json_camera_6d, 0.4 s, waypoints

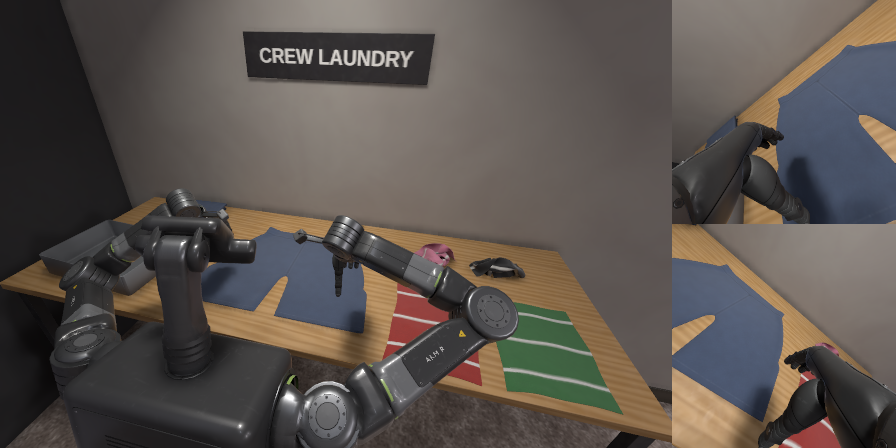R 19 143 825, -2 87 50, 21 -48 85, 96, tips 15 -12 123, 21 106 124, 4 106 125, -13 107 122, -28 104 102. L -375 71 1002, -2 87 50, -21 48 -85, 96, tips 15 12 123, 21 -106 124, 4 -106 125, -13 -107 122, -28 -104 102. Base. Camera 733, 2 -87 -50
{"right": {"position": [0.019, 0.143, 0.825], "rotation": [-0.977, -0.126, 0.174, 0.213, -0.484, 0.849], "gripper": 0.096, "thumb": [0.015, -0.012, 0.123], "index": [0.021, 0.106, 0.124], "middle": [0.004, 0.106, 0.125], "ring": [-0.013, 0.107, 0.122], "little": [-0.028, 0.104, 0.102]}, "left": {"position": [-0.375, 0.071, 1.002], "rotation": [0.977, 0.124, -0.174, -0.212, 0.484, -0.849], "gripper": 0.096, "thumb": [0.015, 0.012, 0.123], "index": [0.021, -0.106, 0.124], "middle": [0.004, -0.106, 0.125], "ring": [-0.013, -0.107, 0.122], "little": [-0.028, -0.104, 0.102]}, "base": [0.000, 0.000, 0.000]}

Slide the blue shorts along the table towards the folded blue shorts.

{"right": {"position": [0.016, 0.143, 0.827], "rotation": [-0.977, -0.123, 0.175, 0.213, -0.483, 0.849], "gripper": 0.096, "thumb": [0.015, -0.012, 0.123], "index": [0.021, 0.106, 0.124], "middle": [0.004, 0.106, 0.125], "ring": [-0.013, 0.107, 0.122], "little": [-0.028, 0.104, 0.102]}, "left": {"position": [-0.377, 0.071, 1.005], "rotation": [0.977, 0.122, -0.175, -0.212, 0.483, -0.850], "gripper": 0.096, "thumb": [0.015, 0.012, 0.123], "index": [0.021, -0.106, 0.124], "middle": [0.004, -0.106, 0.125], "ring": [-0.013, -0.107, 0.122], "little": [-0.028, -0.104, 0.102]}, "base": [0.032, 0.056, -0.172]}
